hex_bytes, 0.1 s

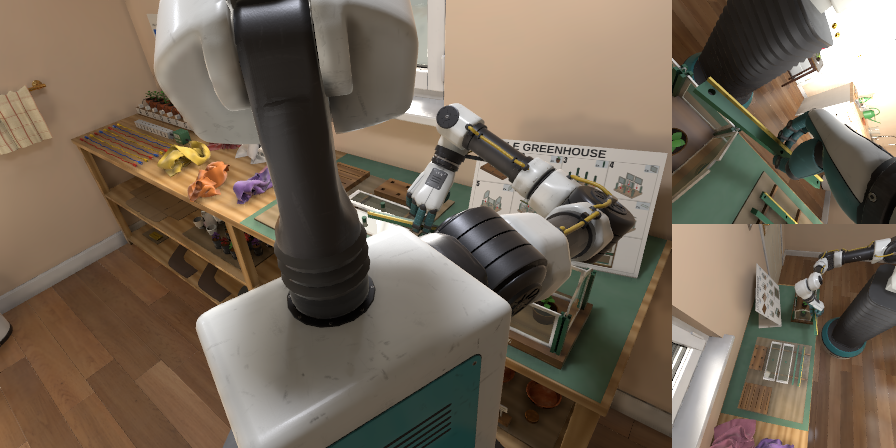R 127 573 770, -22 95 20, -55 5 -84, 13, tips 15 33 125, 24 60 126, 6 61 125, -10 43 56, -22 42 50. Base. Camera 1555, -7 58 81, 99 13 0

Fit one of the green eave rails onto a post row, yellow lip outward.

80A80A7F78067F9801FFF8008008008008008008008008008008008008008008006CD809786
